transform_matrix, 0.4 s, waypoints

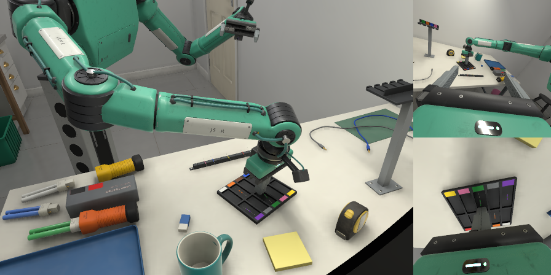R 693 -336 26, -18 12 -98, -55 -83 0, 0. L 534 151 277, 15 -99 -7, -97 -16 20, 110. Camera 762 -900 542, -28 79 -54, 95 30 -6
right matrix: 0.813 -0.554 -0.179 0.693 -0.541 -0.832 0.119 -0.336 -0.215 0.000 -0.977 0.026; gripper: 0.000
left matrix: 0.213 -0.966 0.147 0.534 -0.038 -0.159 -0.987 0.151 0.976 0.205 -0.071 0.277; gripper: 0.110

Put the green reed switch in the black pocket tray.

right matrix: 0.814 -0.554 -0.174 0.693 -0.542 -0.832 0.118 -0.336 -0.210 -0.001 -0.978 0.026; gripper: 0.030
left matrix: 0.212 -0.966 0.147 0.535 -0.038 -0.158 -0.987 0.150 0.976 0.204 -0.071 0.276
